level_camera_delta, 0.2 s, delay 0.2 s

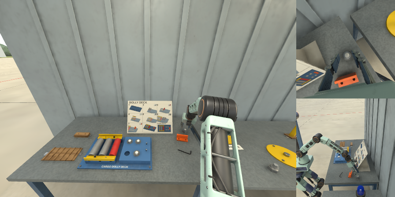R 340 594 711, 13 88 46, 96 1 -28, 48. Base. Camera 664, 0 41 91, 100 0 0

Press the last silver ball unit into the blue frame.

R504526504500500500500 B500500500
